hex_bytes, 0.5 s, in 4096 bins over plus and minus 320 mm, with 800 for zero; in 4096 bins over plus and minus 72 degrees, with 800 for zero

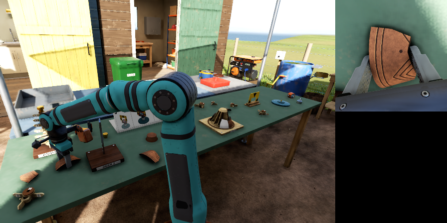R -459 582 682, 0 100 0, -82 0 58, 58. Base. Camera 599, 1 41 91, 100 -3 0

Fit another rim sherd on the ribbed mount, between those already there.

93B7F26C879B83357F9C6800800800
